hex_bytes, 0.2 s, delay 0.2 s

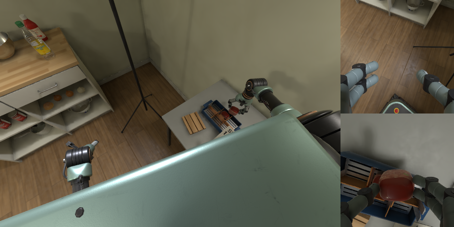R 426 758 428, 0 100 -1, 85 0 -52, 51, tips 0 -36 146, 12 32 147, -12 32 147. L -429 708 149, -41 87 28, 57 0 82, 59, tips 0 39 145, 12 -37 147, -12 -38 147. Base. Camera 877, 0 89 46, 100 0 0

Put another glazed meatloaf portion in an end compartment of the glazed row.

7CF618819800818985B68800800800800800800800800800800800800800800800873800800800800800800800800800800800800
